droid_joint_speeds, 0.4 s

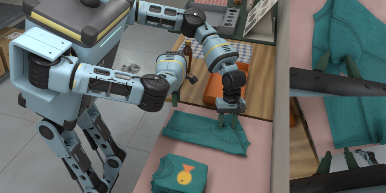R joints 93 -14 -99 81 -109 83 -83, 356 161 868, 9 0 -100, 1 -100 0, 36. L joints 102 20 -113 65 100 -57 -26, 587 131 826, 5 -14 -99, -94 -35 0, 42. Torso joints 468. Base. Camera 599 -904 1703, -28 75 -60, 94 35 0

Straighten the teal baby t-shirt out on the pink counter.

[0.00, 0.00, 0.00, 0.00, 0.00, 0.00, 0.00, 0.68, 0.00, 0.00, 0.00, 0.00, 0.00, 0.00, 0.00, 0.77, 0.000, 0.000, 0.000, 0.000]
